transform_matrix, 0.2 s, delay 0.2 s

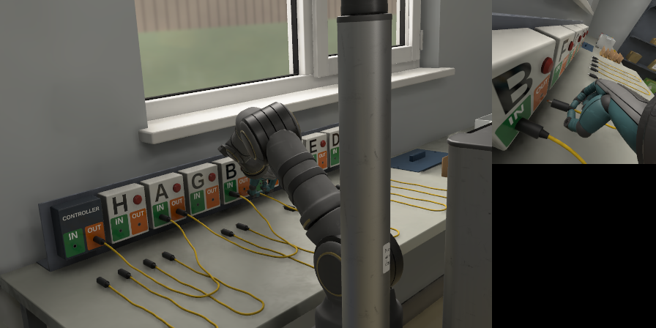R 582 -323 45, 41 -6 -91, -14 -99 0, 0, tips 14 30 91, 16 44 92, 6 38 52. Base. Camera -376 628 487, 70 -67 -25, -70 -71 -6
matrix: 0.901 -0.141 0.409 0.582 -0.128 -0.990 -0.059 -0.323 0.414 0.000 -0.910 0.045; gripper: 0.000; thumb: 0.014 0.030 0.091; index: 0.016 0.044 0.092; middle: 0.006 0.038 0.052
base: 0.000 0.000 0.000

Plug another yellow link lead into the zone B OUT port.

matrix: 0.902 -0.139 0.409 0.585 -0.126 -0.990 -0.058 -0.324 0.413 0.000 -0.911 0.047; thumb: 0.015 0.035 0.088; index: 0.017 0.039 0.090
base: 0.000 0.000 0.001
